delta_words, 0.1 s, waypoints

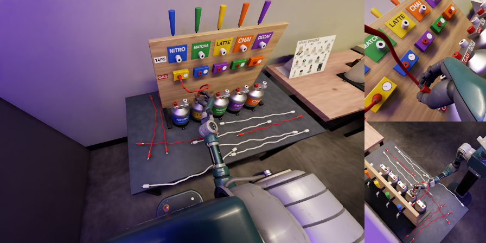R 95 495 521, -59 1 81, 80 -10 59, 14, tips 15 32 125, 24 60 125, 7 61 126, -10 41 66, -21 39 59. Base. Head -16 56. Camera 720, 0 83 56, 100 0 0

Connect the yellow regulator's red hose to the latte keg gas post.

R right 0 close 14t503529487i498488494m499487493r500500497l500500497 B500499500
